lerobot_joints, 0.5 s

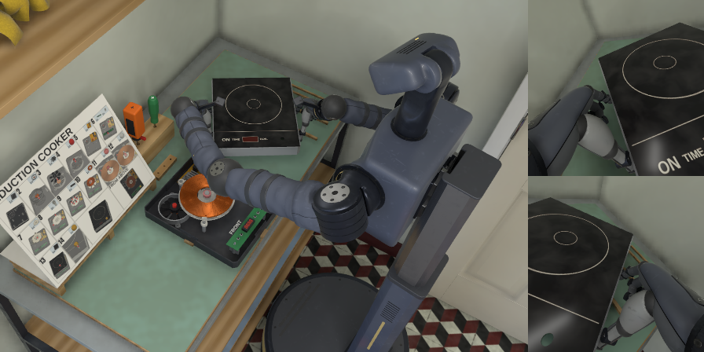R joints 2 34 -28 130 -5 -97 91, 437 -236 892, 22 19 -96, 64 -77 -1, 73, tips 13 -14 122, 15 103 124, 6 43 74, -10 40 66, -22 39 60. L joints 65 3 -68 38 92 -54 -23, 647 -51 887, -27 -22 -94, -66 75 2, 72, tips 12 13 122, 14 -105 124, 6 -44 74, -10 -40 66, -21 -39 59. Torso joints 757. Base. Camera -141 923 2253, 31 -53 -79, -80 -59 8
{"right_j1.pos": 2.3, "right_j2.pos": 34.0, "right_j3.pos": -28.0, "right_j4.pos": 130.3, "right_j5.pos": -4.9, "right_j6.pos": -96.7, "right_j7.pos": 91.2, "right_grip.pos": 76, "right_thumb_x.pos": 13.3, "right_thumb_y.pos": -14.1, "right_thumb_z.pos": 122.2, "right_index_x.pos": 15.2, "right_index_y.pos": 103.5, "right_index_z.pos": 124.1, "right_middle_x.pos": 6.2, "right_middle_y.pos": 43.3, "right_middle_z.pos": 74.3, "right_ring_x.pos": -10.0, "right_ring_y.pos": 40.3, "right_ring_z.pos": 65.7, "right_little_x.pos": -21.6, "right_little_y.pos": 39.5, "right_little_z.pos": 59.6, "left_j1.pos": 64.8, "left_j2.pos": 3.3, "left_j3.pos": -68.4, "left_j4.pos": 37.6, "left_j5.pos": 92.2, "left_j6.pos": -53.9, "left_j7.pos": -23.1, "left_grip.pos": 75, "left_thumb_x.pos": 12.4, "left_thumb_y.pos": 13.2, "left_thumb_z.pos": 122.4, "left_index_x.pos": 14.0, "left_index_y.pos": -104.6, "left_index_z.pos": 123.8, "left_middle_x.pos": 6.4, "left_middle_y.pos": -43.7, "left_middle_z.pos": 74.3, "left_ring_x.pos": -9.7, "left_ring_y.pos": -40.3, "left_ring_z.pos": 65.9, "left_little_x.pos": -21.2, "left_little_y.pos": -38.6, "left_little_z.pos": 59.1, "t1.pos": 756.9, "forward.pos": 0.0, "left.pos": 0.0, "turn_left.pos": 0.0}

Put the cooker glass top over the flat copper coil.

{"right_j1.pos": 9.0, "right_j2.pos": 33.5, "right_j3.pos": -27.9, "right_j4.pos": 135.7, "right_j5.pos": 1.0, "right_j6.pos": -100.5, "right_j7.pos": 86.4, "right_grip.pos": 60, "right_thumb_x.pos": 33.3, "right_thumb_y.pos": -9.4, "right_thumb_z.pos": 123.1, "right_index_x.pos": 25.8, "right_index_y.pos": 94.2, "right_index_z.pos": 126.5, "right_middle_x.pos": 6.2, "right_middle_y.pos": 43.3, "right_middle_z.pos": 74.5, "right_ring_x.pos": -10.0, "right_ring_y.pos": 40.5, "right_ring_z.pos": 65.8, "right_little_x.pos": -21.0, "right_little_y.pos": 38.7, "right_little_z.pos": 58.7, "left_j1.pos": 67.4, "left_j2.pos": 18.0, "left_j3.pos": -72.9, "left_j4.pos": 65.1, "left_j5.pos": 86.4, "left_j6.pos": -52.4, "left_j7.pos": 0.3, "left_grip.pos": 74, "left_thumb_x.pos": 34.2, "left_thumb_y.pos": 11.1, "left_thumb_z.pos": 122.3, "left_index_x.pos": 25.1, "left_index_y.pos": -105.9, "left_index_z.pos": 123.9, "left_middle_x.pos": 6.4, "left_middle_y.pos": -43.7, "left_middle_z.pos": 74.4, "left_ring_x.pos": -9.7, "left_ring_y.pos": -40.3, "left_ring_z.pos": 65.0, "left_little_x.pos": -20.7, "left_little_y.pos": -38.8, "left_little_z.pos": 58.7, "t1.pos": 756.9, "forward.pos": -0.1, "left.pos": 0.0, "turn_left.pos": 0.0}
